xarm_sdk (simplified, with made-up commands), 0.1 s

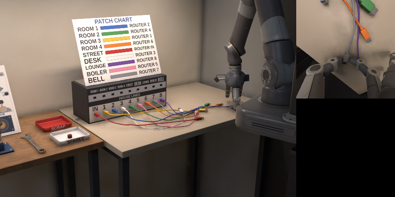R 361 -283 25, -7 -5 -100, 53 -85 1, 21, tips 0 -23 176, 30 125 157, 0 21 178, -30 125 156. Base. Camera -402 1374 604, 59 -75 -29, -78 -62 0
arm.set_servo_cartesian([361.2, -282.8, 24.6, 179.7, 4.6, 31.7])
arm.set_gripper_position(117)
arm.move_thumb(0.0, -22.9, 175.7)
arm.move_index(30.3, 125.0, 156.6)
arm.move_middle(0.0, 21.3, 178.2)
arm.move_ring(-30.3, 125.1, 156.5)
base.move(0.0, 0.0, 0.0)

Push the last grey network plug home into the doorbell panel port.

arm.set_servo_cartesian([364.1, -281.9, 24.6, 179.6, 4.5, 31.7])
arm.set_gripper_position(112)
arm.move_thumb(0.0, -23.1, 175.7)
arm.move_index(30.3, 124.4, 156.7)
arm.move_middle(0.0, 20.3, 178.2)
arm.move_ring(-30.3, 124.7, 156.4)
base.move(0.2, 0.0, 0.0)
